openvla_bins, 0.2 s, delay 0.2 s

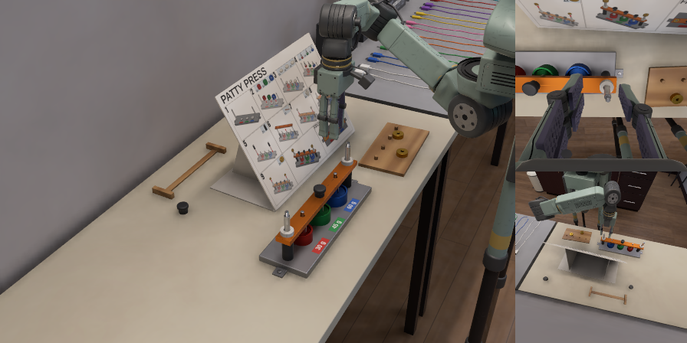R 174 -106 1408, 4 83 56, 52 -50 70, 44. Base. Camera 1756, -4 -82 -56

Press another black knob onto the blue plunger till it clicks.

139 109 159 128 128 128 94 128 128 128
